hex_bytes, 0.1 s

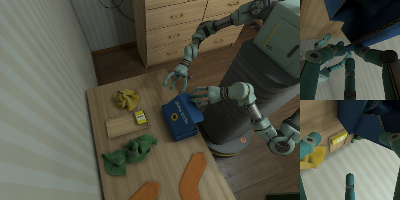R 127 805 586, -45 53 -72, -1 -81 -59, 104, tips 0 -60 147, 52 30 147, -52 30 147. L 232 757 491, -77 59 25, -22 13 -97, 16, tips 0 16 147, 14 -8 146, -14 -8 147. Base. Camera 935, -1 85 53, 100 1 0

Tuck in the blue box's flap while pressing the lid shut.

7718368498148D17F044B800800800800800800800800800800800800800800800E16800800800800800800800800800800800800
